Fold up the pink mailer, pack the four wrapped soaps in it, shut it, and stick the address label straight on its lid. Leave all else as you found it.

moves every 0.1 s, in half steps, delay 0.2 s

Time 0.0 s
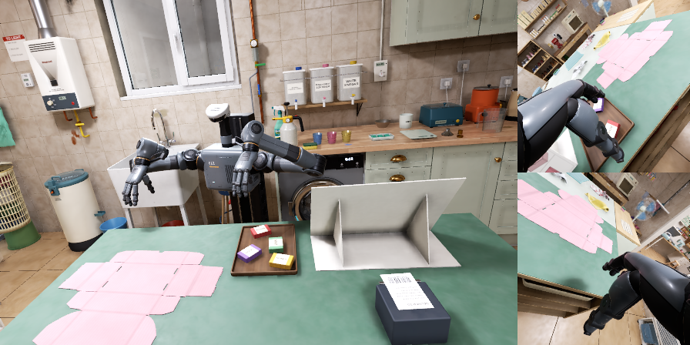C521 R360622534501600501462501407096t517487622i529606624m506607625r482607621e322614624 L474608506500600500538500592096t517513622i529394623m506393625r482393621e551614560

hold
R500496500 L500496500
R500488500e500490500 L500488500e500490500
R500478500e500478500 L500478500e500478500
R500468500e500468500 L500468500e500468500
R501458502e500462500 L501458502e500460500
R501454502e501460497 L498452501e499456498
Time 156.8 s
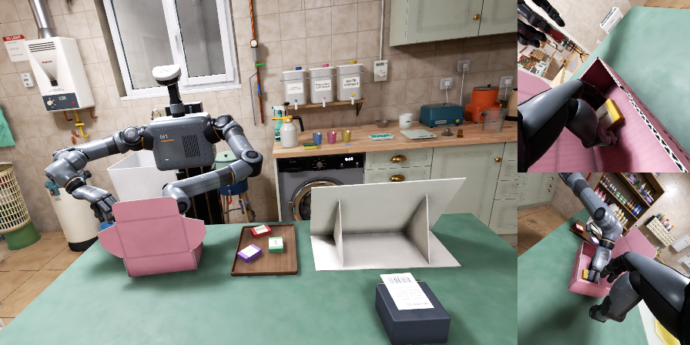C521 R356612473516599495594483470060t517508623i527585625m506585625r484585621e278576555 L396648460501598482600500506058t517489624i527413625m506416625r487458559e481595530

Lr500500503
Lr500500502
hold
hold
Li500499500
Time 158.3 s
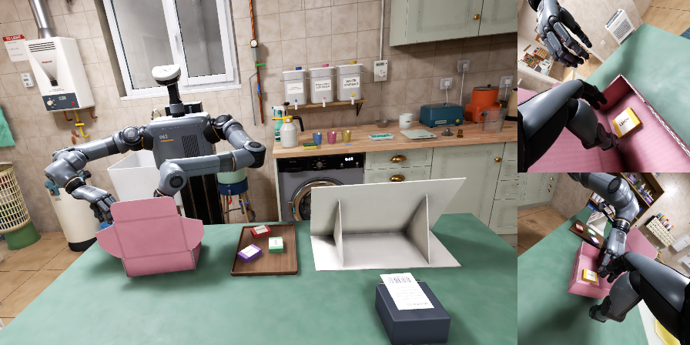C521 R356612473516599495594483470060t517508623i527585625m506585625r484585621e278576555 L400624460503598482599500513063t517493624i527413625m506413625r487460566e488585530

L566498511501462502500
L566498511501462502500
L564496512500464500500
L564496512500464500500
L566496511500462500500
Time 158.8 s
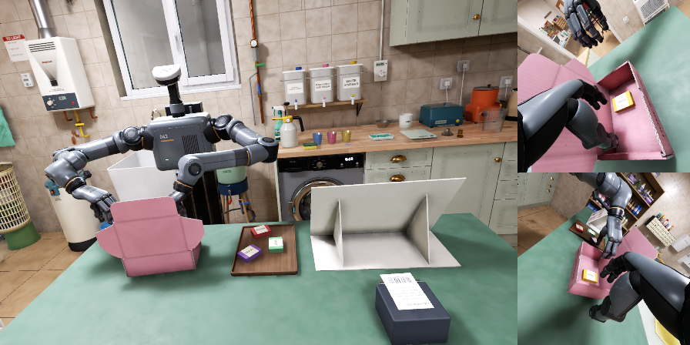C521 R356612473516599495594483470060t517508623i527585625m506585625r484585621e278576555 L418622463508599485589500545063t517493624i527413625m506413625r487460566e501584540

L565498509502462499500e536490538
L565498509502464499500e532486536
L565496509500464500500e531488537
L566496511499462498500
L566498511501462497500
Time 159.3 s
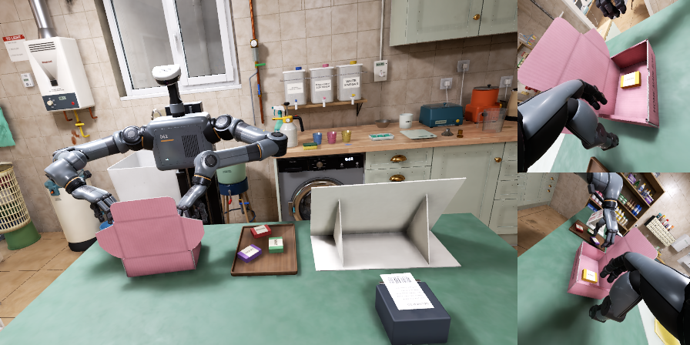C521 R356612473516599495594483470060t517508623i527585625m506585625r484585621e278576555 L434622465512599488571500571063t517493624i527413625m506413625r487460566e509582548

L558498503500464500500
L551498496500464500500
L545500491502464499500
L543500488500464500500
L543500488500462500500
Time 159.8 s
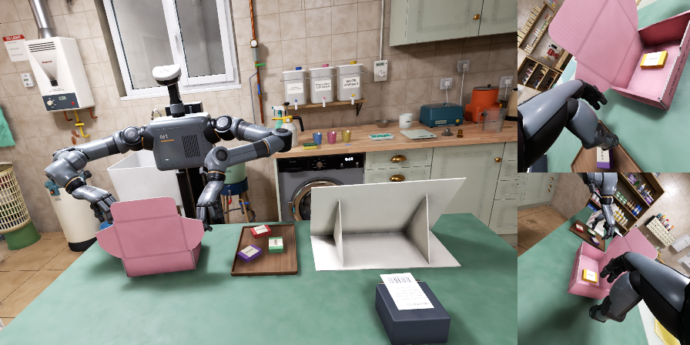C521 R356612473516599495594483470060t517508623i527585625m506585625r484585621e278576555 L451621466516599494538499592063t517493624i527413625m506413625r487460566e516580557

L543500488499462498500
L543500488499464498500
L543502488502464499500
L538504488500462500500e493502490
L529510490499462498500e491506487
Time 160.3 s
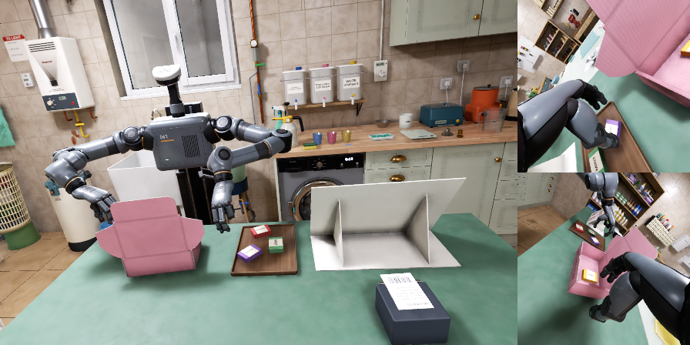C521 R356612473516599495594483470060t517508623i527585625m506585625r484585621e278576555 L463621463517599500504499600063t517493624i527413625m506413625r487460566e515581556

L525514490499464498500e489508484
R500500500 L522516490500464500500
L521516488500464500500
L522520490502464499500
L522518490501464497500
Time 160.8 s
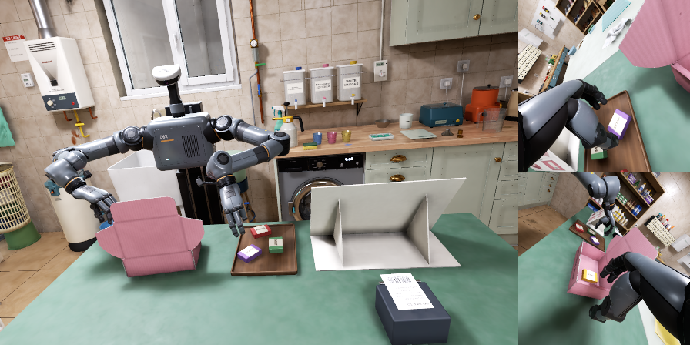C521 R356612473516599495594483470060t517508623i527585625m506585625r484585621e278576555 L470624460516599505472499596063t517493624i527413625m506413625r487460566e513583553

L522518490499462498500
L522516490499464498500
L522516490500466500500
L513510494500478500500
hold
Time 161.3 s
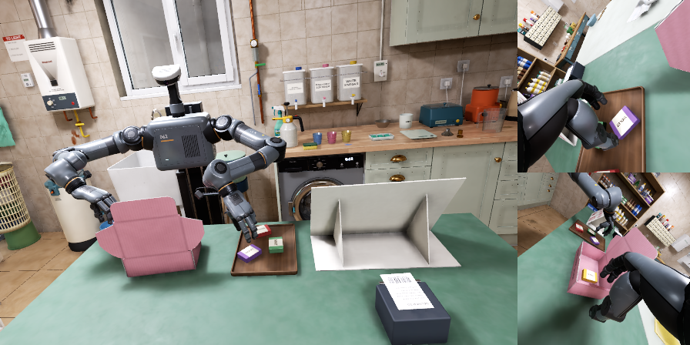C521 R356612473516599495594483470060t517508623i527585625m506585625r484585621e278576555 L476629457514598511441499581063t517493624i527413625m506413625r487460566e507588548

hold
hold
hold
L502500499
L502502499
hold
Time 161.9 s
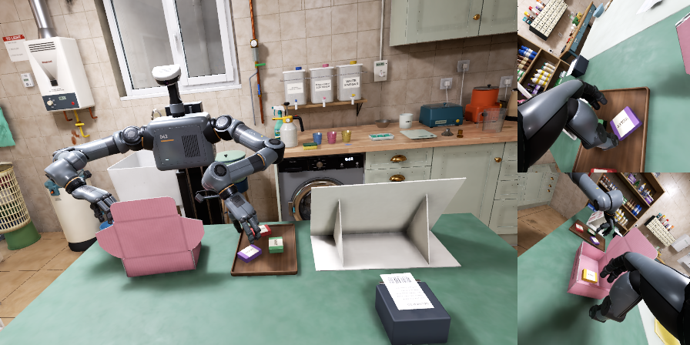C521 R356612473516599495594483470060t517508623i527585625m506585625r484585621e278576555 L477630457513598512436499577063t517493624i527413625m506413625r487460566e506589546

L501500502
hold
hold
L497526499500496500500
L494552499500490500500
L494562499500490500500e487520495
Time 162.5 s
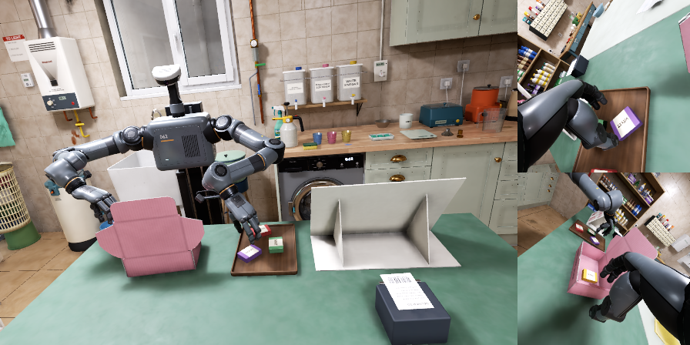C521 R356612473516599495594483470060t517508623i527585625m506585625r484585621e278576555 L477631457513598511436500577063t517493624i527413625m506413625r487460566e505590546

L496554498497494499500
L497548499
L498542501500498500500
L498526501
hold
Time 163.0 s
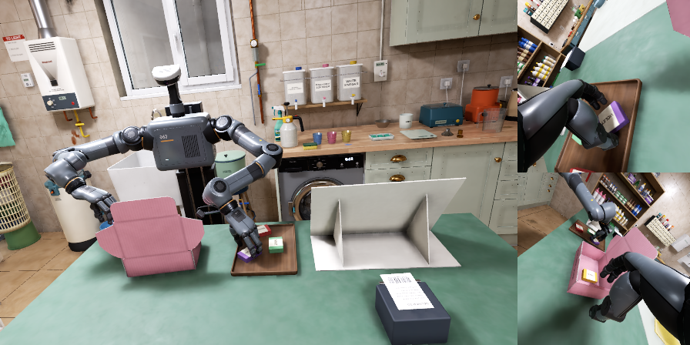C521 R356612473516599495594483470060t517508623i527585625m506585625r484585621e278576555 L476645456513599512431500573063t517493624i527413625m506413625r487460566e503594546

L500500500
Lt500498500i500502500m500502500
Lt500495500i500503500m500503500
Lt500488499i500506500m500506499r500500497
Lt501482499i499510500m500509499
Lt501480497i499513499m500511498r500500497
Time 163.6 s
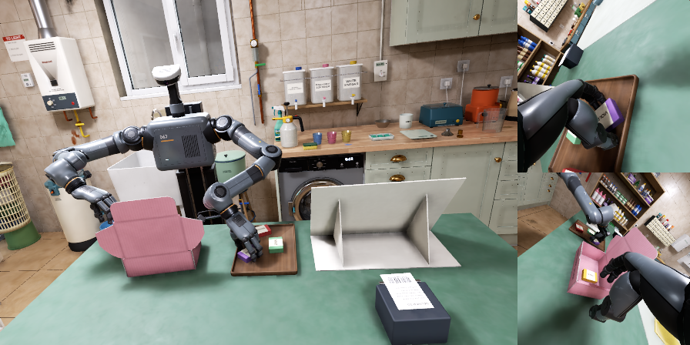C521 R356612473516599495594483470060t517508623i527585625m506585625r484585621e278576555 L476648456512598512431500572059t517490624i527414624m506415625r487460566e502595546

Lt500506500i500500501m500499500r500500502
Lt500509500i500498500m500498501r500500503
Lt500510500m500497501
Lt500505501
Lt500501500i500498500m500499500
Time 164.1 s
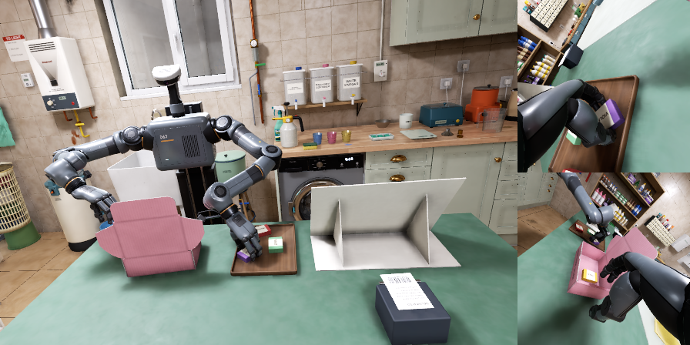C521 R356612473516599495594483470060t517508623i527585625m506585625r484585621e278576555 L476648456512599512431500572053t517488623i527419625m506418625r487460566e502595546

Lt500496500i500501500m500503500
Lt500493500i500503500m500503499
Lt500486499i500506500m500506499r500500497
Lt501480497i499511499m500509498
Lt501480497i499512499m500510498r500500497
Lt501483497r500500497
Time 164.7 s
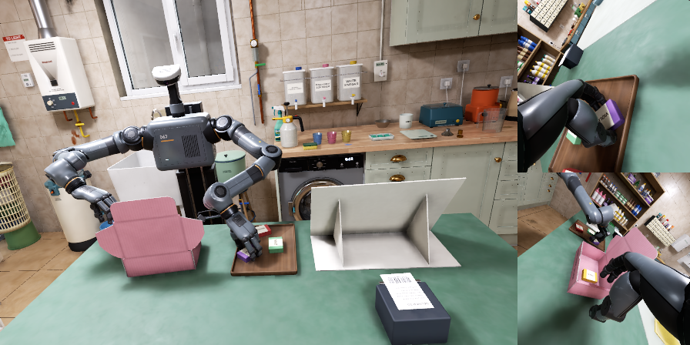C521 R356612473516599495594483470060t517508623i527585625m506585625r484585621e278576555 L476648456512598512431500572047t517483623i527420625m506420624r487460565e502595546

Lt501482497i499513499m500512498r500500497
Li499512498
L498496501t502481496i499512498r500500497
L500474500
L502444499
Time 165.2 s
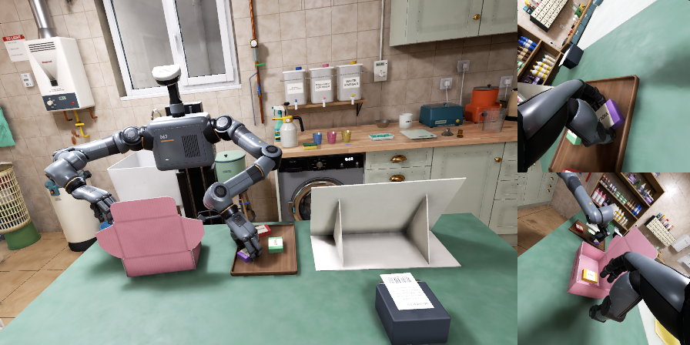C521 R356612473516599495594483470060t517508623i527585625m506585625r484585621e278576555 L476648456512598512431500572045t517483624i526422625m506422624r487460561e502595546

L502414499i499510499m500509498r500499498
L501406502e512460492
L500436500e507470493
Lr500499499
L500500500
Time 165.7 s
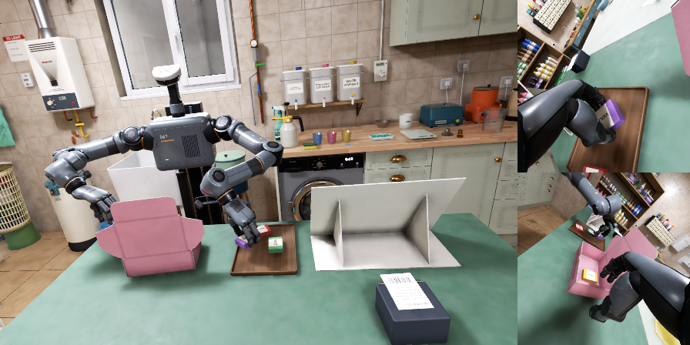C521 R356612473516599495594483470060t517508623i527585625m506585625r484585621e278576555 L476632456512599512431500572045t517483623i526422625m506422625r487459558e504590545

Lt502482497r500499499
L498498501500502500500
L490492507500516500500
L481488511500530500500
L475486513500536500500i499509499
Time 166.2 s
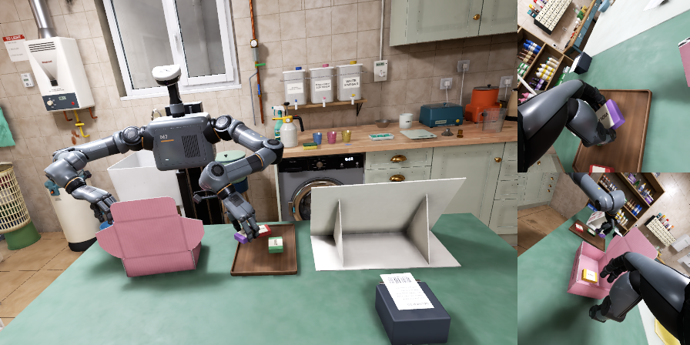C521 R356612473516599495594483470060t517508623i527585625m506585625r484585621e278576555 L475629456512599512432500574045t517483623i526422625m506422625r486457557e505588545

L476484514500538500500
L477484513500538500500
L476486511501536502500
L475486513501536502500
L475484513500538500500
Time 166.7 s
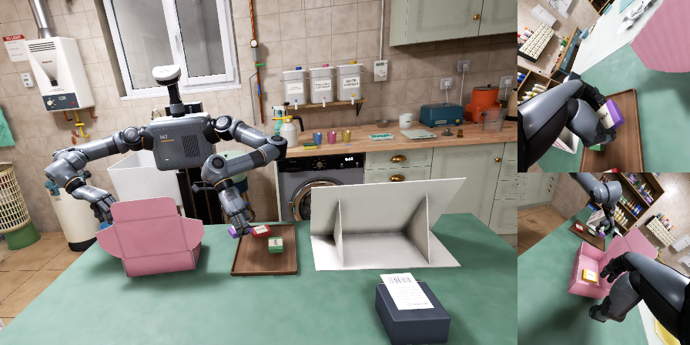C521 R356612473516599495594483470060t517508623i527585625m506585625r484585621e278576555 L469625460516598507461500592045t517483623i526422625m506422625r486457557e510585550

L477484513500538500500
L477486513501536502500
L469492512501536502500e512484514
L462496512498538501500
L457498512498538501500
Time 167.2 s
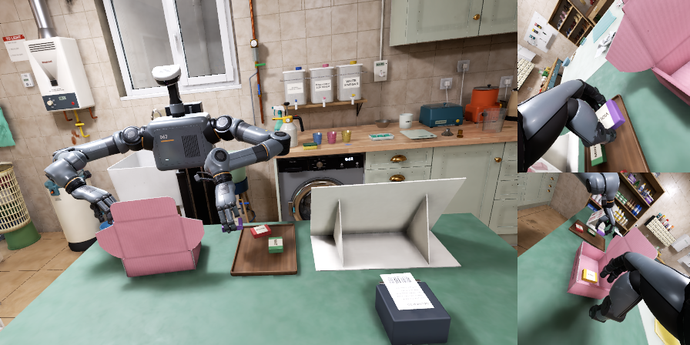C521 R356612473516599495594483470060t517508623i527585625m506585625r484585621e278576555 L463621463517598502492500600045t517483623i526422625m506422625r486457557e514583554

L457500512500536500500
L457500512501536502500
L457500512501536502500
L457498512500536500500
L456498511500538500500
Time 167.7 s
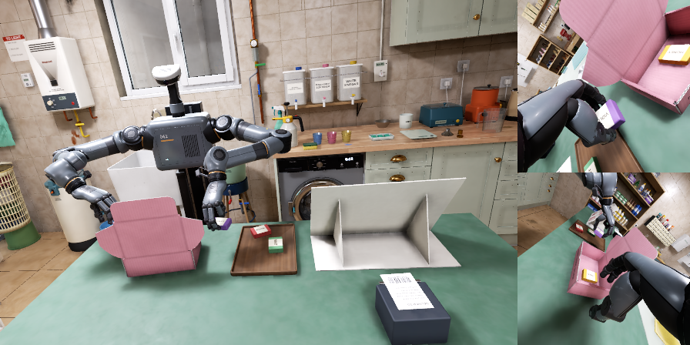C521 R356612473516599495594483470060t517508623i527585625m506585625r484585621e278576555 L451621466516599495531500595045t517483623i526422625m506422625r486457557e515581556

L459500504500538500500
L461502496500536500500
L461504493501536502500
L463502492501538502500
L463502492500538500500
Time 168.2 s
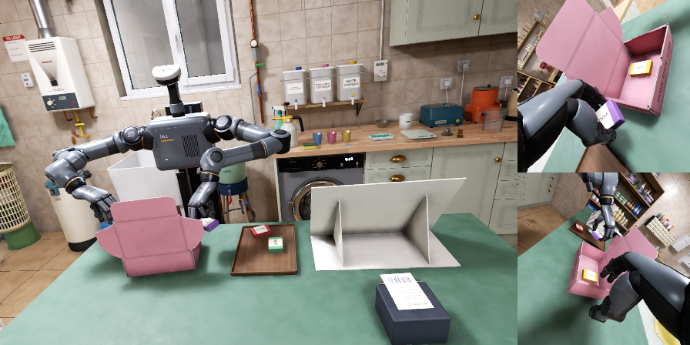C521 R356612473516599495594483470060t517508623i527585625m506585625r484585621e278576555 L439621467514598489562500579045t517483623i526422625m506422625r486457557e513581552

L463502492500536500500
L463504492500536500500
L463502492500538500500
L463502492500538500500
L463502492500536500500
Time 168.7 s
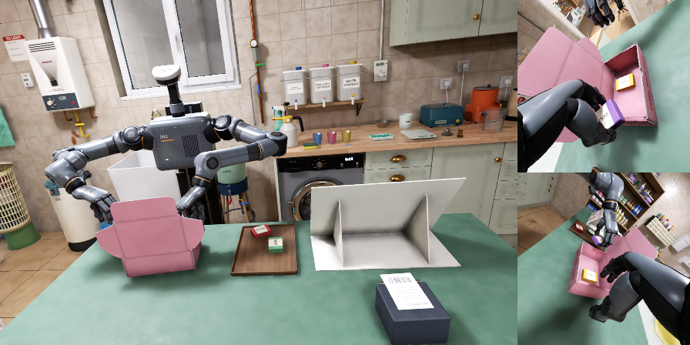C521 R356612473516599495594483470060t517508623i527585625m506585625r484585621e278576555 L430622465510599486583500555045t517483623i526422625m506422625r486457557e509582547

L463504492500536500500
L462502490500538500500
L462502490500538500500
L465508492500534500500
L481538496500520500500
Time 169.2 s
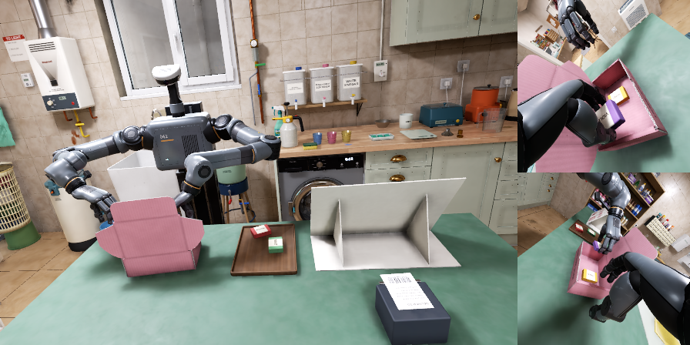C521 R356612473516599495594483470060t517508623i527585625m506585625r484585621e278576555 L418623462504599483598500519045t517483623i526422625m506422625r486457557e498583537

L493572500
L499586503
L501582502498500501500e495528506
L501570502
L501556502t501487498i500507499m500507498
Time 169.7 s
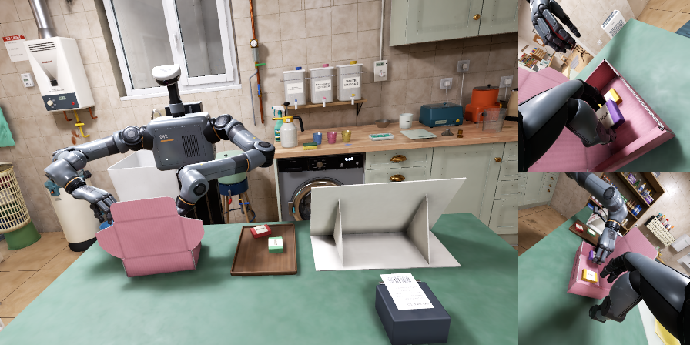C521 R356612473516599495594483470060t517508623i527585625m506585625r484585621e278576555 L414639461502599483600500507045t517483623i526422625m506422625r486457557e494590536

L498530501t500495500i500502500m500502500
Lt500501500i500499500m500499500
Lt500501500i500498500m500498500
Lt500501500i500497500m500498500
Lm500498500
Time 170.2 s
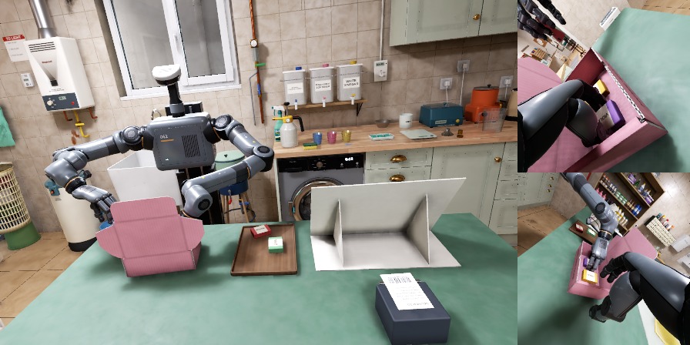C521 R356612473516599495594483470060t517508623i527585625m506585625r484585621e278576555 L414648461501598482600500507047t517485624i526422625m506422625r486457557e493593537

Lt500501500i500495500m500497500
Lt501502500i501494501m500496500
Li501493501m500496500
Li501492501m500496500
Lt500502500i501491500m500496500
Lt500503500i501490499m500496500r500501505
Li501491499m500496500
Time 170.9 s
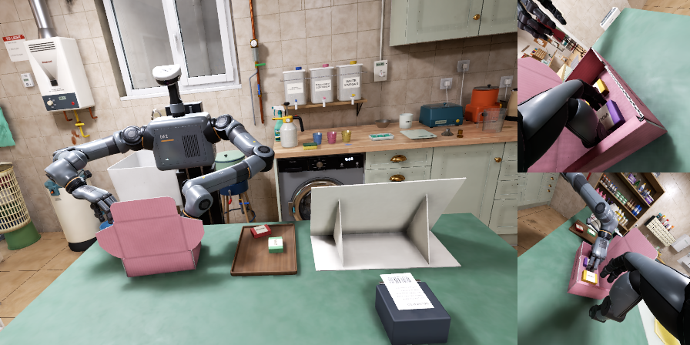C521 R356612473516599495594483470060t517508623i527585625m506585625r484585621e278576555 L415648461501598482600500507055t517488624i527418625m506415624r486457557e494593537

Li501493499r500501505
Lt500503500i501493500m500496500r500501505
Lr500501505
hold
Li500498500m500499500
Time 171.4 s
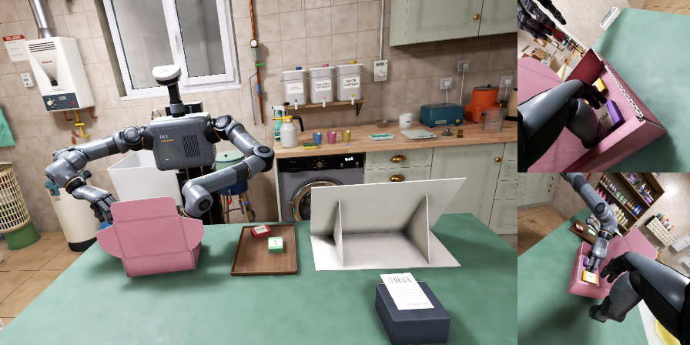C521 R356612473516599495594483470060t517508623i527585625m506585625r484585621e278576555 L415648461501598482600500507066t517492624i528409625m506411624r487459564e494593537

Li500499500m500501500r500500501
Li500500499
Li500501500
L500498500i500502500m500501500
L500470500m500501500
L500436500i500503500
L502410499i500503500m500502500
L504402499t500501500i500501500m500500501
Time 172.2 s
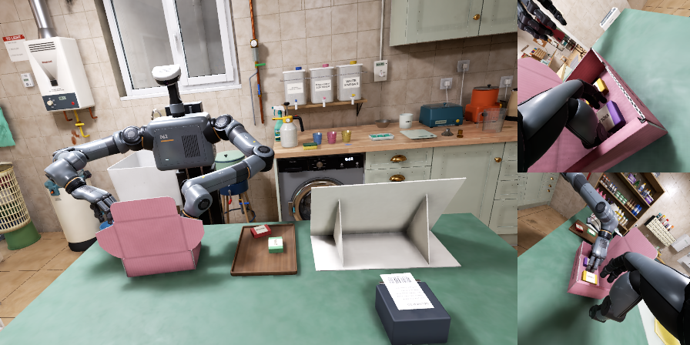C521 R356613473516599495594483470060t517508623i527585625m506585625r484585621e278576555 L414644461501598483600500507065t517493624i527411625m506412624r487460567e494590536

L515418507m500499500
L529442514502498499500t500503500i500497500m500497500
L545468520503496501500t500503500e537478525
L557486526501496502500t500503500m500498500e545482537
L561496528500496500500t500504500i500497500m500497500
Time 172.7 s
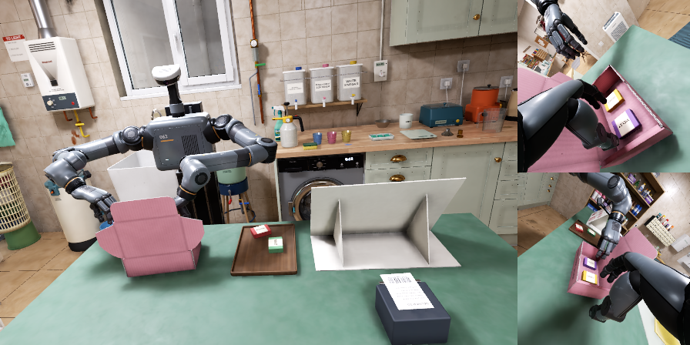C521 R356612473516599495594483470060t517508623i527585625m506585625r484585621e278576555 L418623463502598483600500508067t517495624i527411625m506411625r487460567e501582538

L561496528500496500500
L561496528500494500500t500505500i500496500m500495500
L561496528t500503500m500497500
L563498527502496499500t500504500i500496500m500496500
L568500528503494501500m500497500
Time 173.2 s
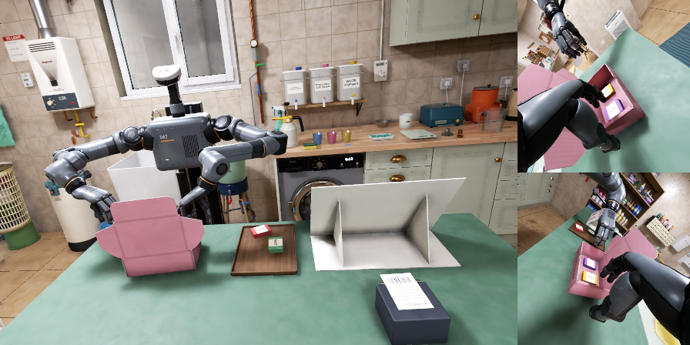C521 R356612473516599495594483470060t517508623i527585625m506585625r484585621e278576555 L434622470502598482599500512075t517499624i528407625m506407625r487460567e511580549

L580508532503492501500
L590518535500492500500
L593520536500492500500e530464572
L594520537502492499500e524456566
L594522537502492499500
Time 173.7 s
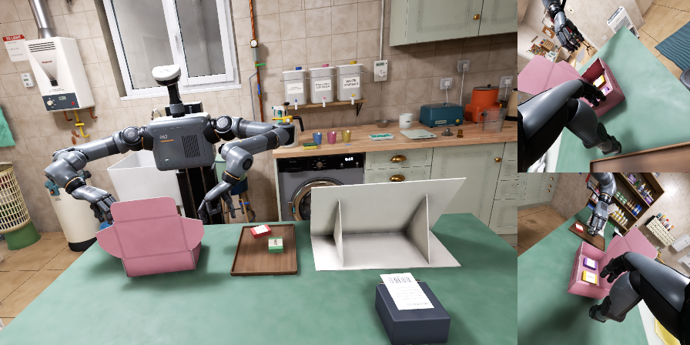C521 R356612473516599495594483470060t517508623i527585625m506585625r484585621e278576555 L454623478503598483598500518084t517503624i528404625m506403625r487460567e520574565

L593522536502492499500
L594518534500492500500
L587520535500492500500
L554512521
hold
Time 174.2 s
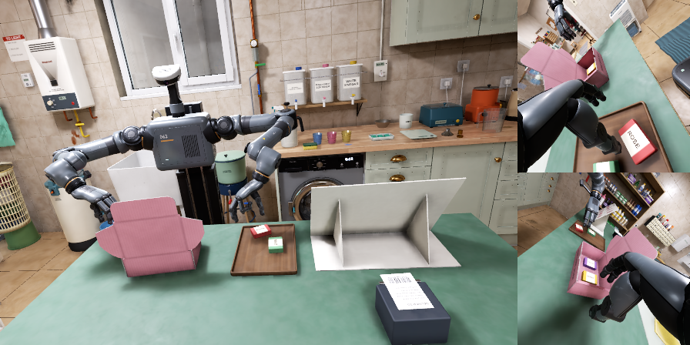C521 R356612473516599495594483470060t517508623i527585625m506585625r484585621e278576555 L483629488504598483597500526084t517503624i528404625m506403625r487460567e525560584

hold
L499500498
L500504500
L499526503503496501500
L499550503503490501500
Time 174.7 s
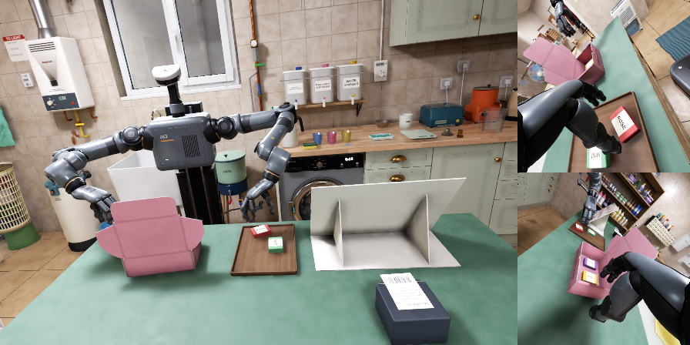C521 R356613473516599495594483470060t517508623i527585625m506585625r484585621e278576555 L487630490505598483596500527084t517503624i528404625m506403625r487460567e525559585

L500558500500490500500
L498556501500494500500
L498548501500496500500
L498542501
L500524500
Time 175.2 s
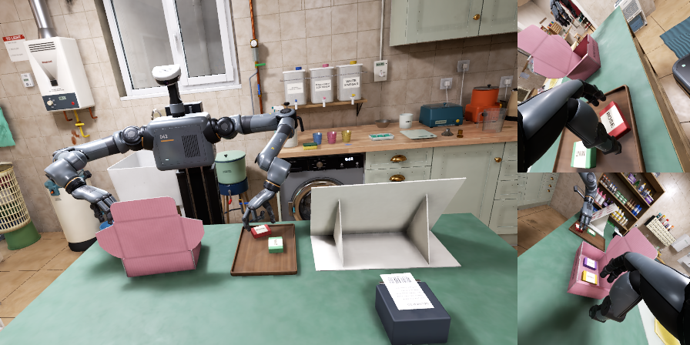C521 R356612473516599495594483470060t517508623i527585625m506585625r484585621e278576555 L487643490505599485594500533084t517503624i528404625m506403625r487460567e525566583

L500508500
hold
Lt500498500i500502500m500502500
Lt500495501i500503501
Lt500488501i499507501m500506500r500500497
Lt501480501i499512501m500510500
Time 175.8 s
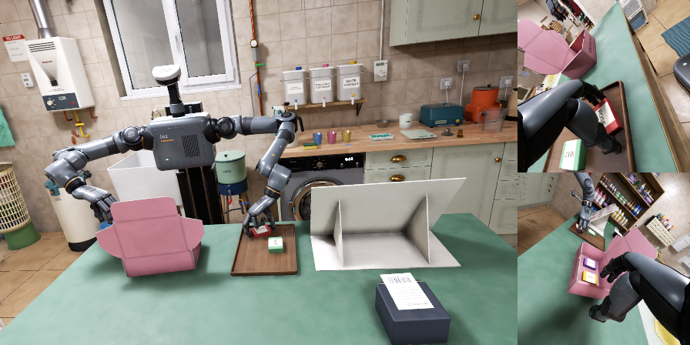C521 R356612473516599495594483470060t517508623i527585625m506585625r484585621e278576555 L487647490505599485594500534083t517503624i528404625m506403625r487460567e525568583

Lt500485501i499510501m500508500r500500497
Lt501486500i499512501m500507500r500500497
Lt500490499i499508500r500500497
Lt500488499i499509500m500508499
Lt500486499i499511500m500510499r500500497
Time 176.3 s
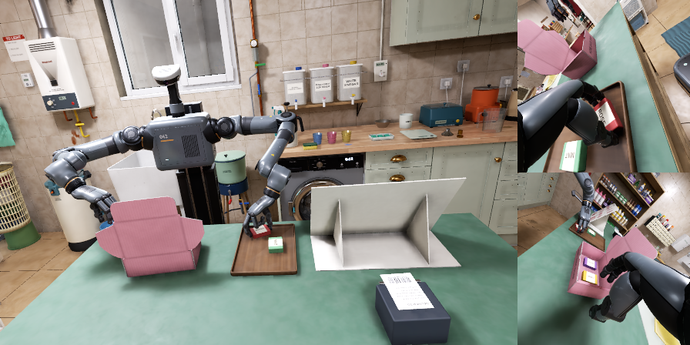C521 R356612473516599495594483470060t517508623i527585625m506585625r484585621e278576555 L486647490505599485594501534066t517491625i528408625m506409625r487459562e525568583

Lt500485498i499513500m500512498
Lt500484498r500499497
Lm500512499
L506500501t501481498i499513500m500513499r500499498
L506476501
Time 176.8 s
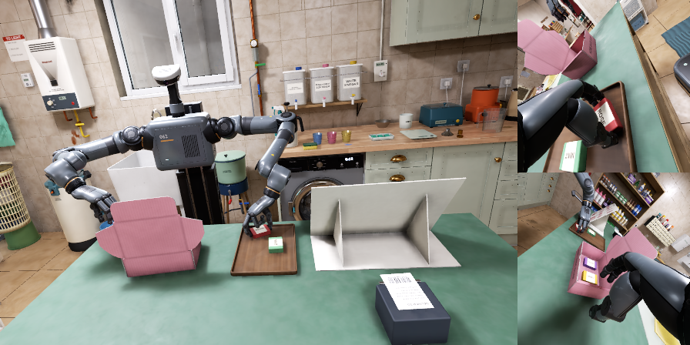C521 R356612473516599495594483470060t517508623i527585625m506585625r484585621e278576555 L486647490505599485594501534065t517491624i528409625m506410624r487459558e525568583

L506446501e499458506
L502414499m500511499r500499499
L498406501
L498438501
hold
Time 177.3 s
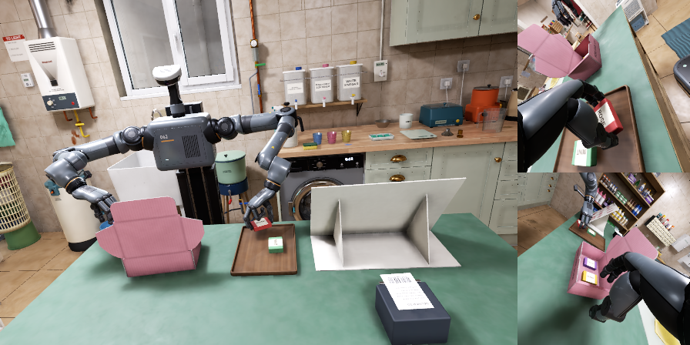C521 R357612473516599495594483470060t517508623i527585625m506585625r484585621e278576554 L487637490506599485594500534065t516492624i527411625m506411624r487458557e525561584

L502500499
hold
hold
L498498501
L498498501
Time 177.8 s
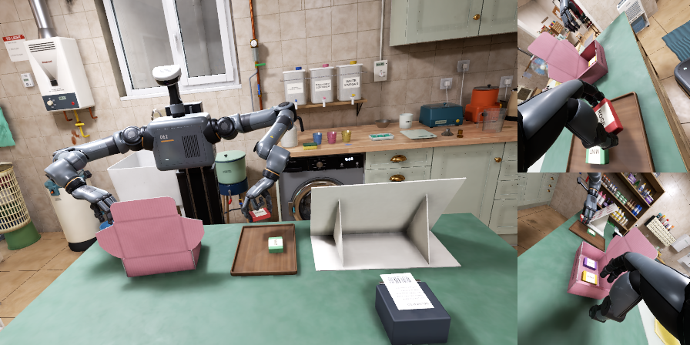C521 R356612473516599495594483470060t517508623i527585625m506585625r484585621e278576555 L487629490505599485594500534065t516492624i527411625m506411624r486457556e525557586

L498498501
hold
hold
hold
L457492484500492500500
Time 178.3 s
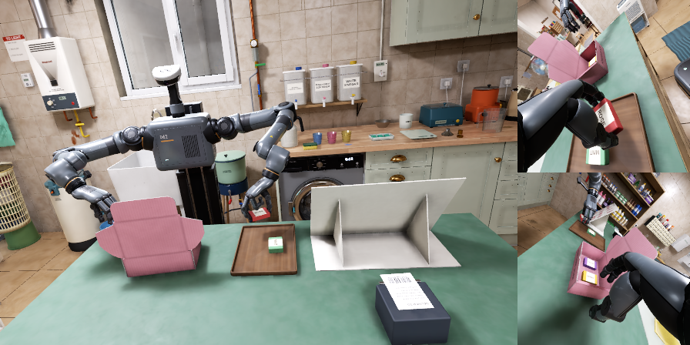C521 R356612473516599495594483470060t517508623i527585625m506585625r484585621e278576555 L487629490505599485594500534065t516492624i527411625m506411624r486457556e525557586

L417484468500484500500
L397480460499482498500
L395478461497482499500
L396478462498480501500
L400480464498480501500
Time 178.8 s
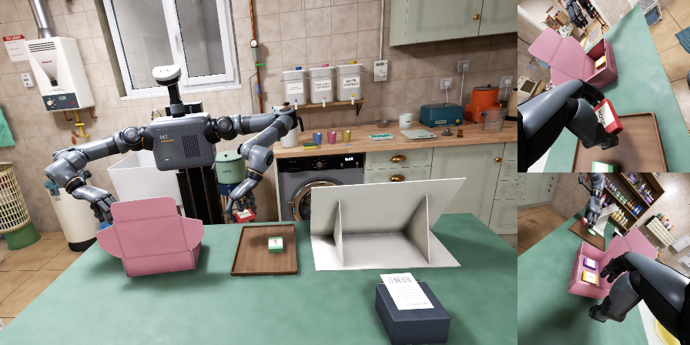C521 R356612473516599495594483470060t517508623i527585625m506585625r484585621e278576555 L470626484508599486590499544065t516492624i527411625m506411624r486457556e525563580

L399480463497482499500
L399482463497482499500t502479498i500510500
L398490466500484500500e460540421
L398498468500488500500
L396502470498490501500
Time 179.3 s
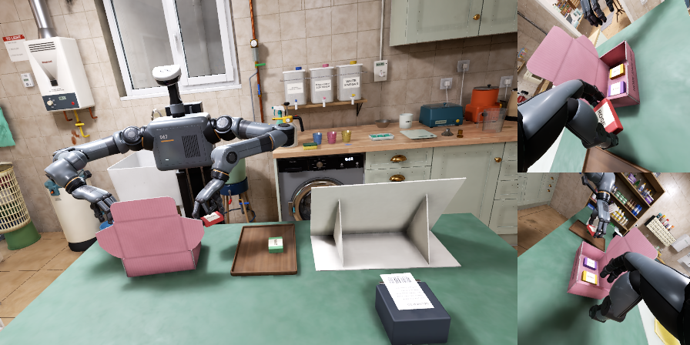C521 R356612473516599495594483470060t517508623i527585625m506585625r484585621e278576555 L443621474510599487581499559065t516492624i527411625m506411624r486457556e519576562

L397504471498490501500
L397504471498490501500
L397504471498490501500
L396504470498490501500
L402508471497490499500
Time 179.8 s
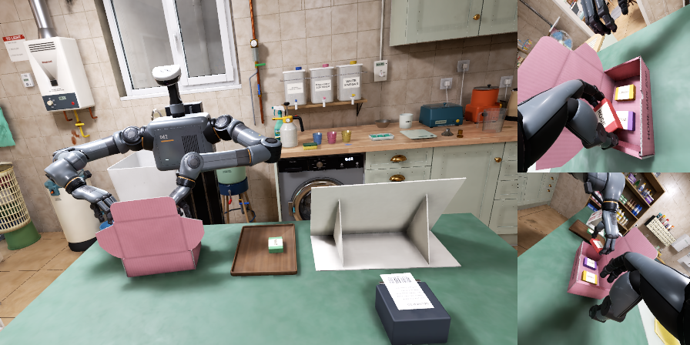C521 R356612473516599495594483470060t517508623i527585625m506585625r484585621e278576555 L412622465511599489574499567065t517492624i527411625m506411624r486457556e498587538

L418522476
L441540485500496500500e448514478
L471562493e473522497
L493576497e490532510
L503574501e497534514
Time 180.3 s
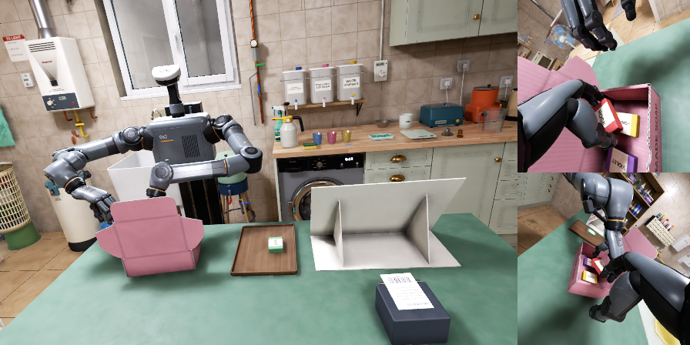C521 R356612473516599495594483470060t517508623i527585625m506585625r484585621e278576555 L392631460513599489570499572065t517492624i527411625m506411624r486457556e481592529

L503556501498500501500t502484499i500508500m500508499e499526513
L501532502t501495500i500503500m500503500e500514507
Lt500501500i500499500m500499500
Li500499500
hold
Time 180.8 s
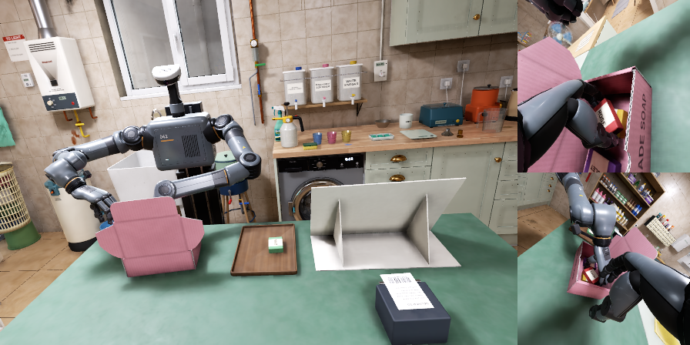C521 R356612473516599495594483470060t517508623i527585625m506585625r484585621e278576555 L393644460512599489570500572066t517493624i527411625m506411625r486457556e480597531

Lt499500500i500499500m500499500
Lt500502500i500497500m500497500
L500500500
Lt500503500i500497500m500497500
Lt500504500r500502504
Lt500504500r500501505
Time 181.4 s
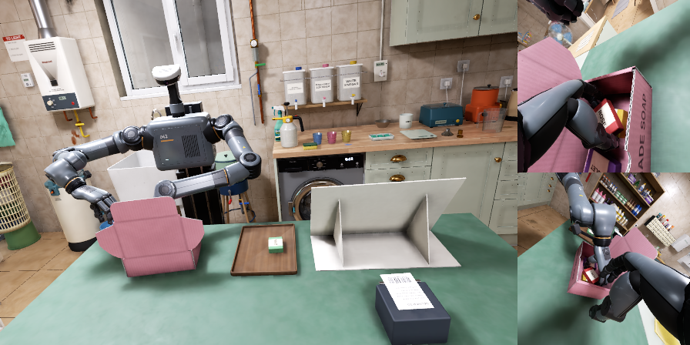C521 R356612473516599495594483470060t517508623i527585625m506585625r484585621e278576555 L393643460512599488570500572073t517496624i528407625m506407625r486457556e480597531

Lr500500507
Lt500504500i500498500m500497500r500501506
Lr500501505
Li500498500m500498500
Lr500500502
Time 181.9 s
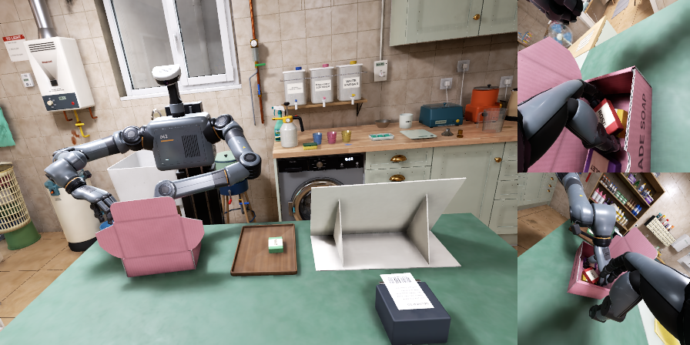C521 R356612473516599495594483470060t517508623i527585625m506585625r484585621e278576555 L393644460512599489570500572080t516502624i528405625m506405625r487459564e480597531

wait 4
L502500499
hold
hold
hold
L501464502
L503426501
L506408501
L517412503500498500500
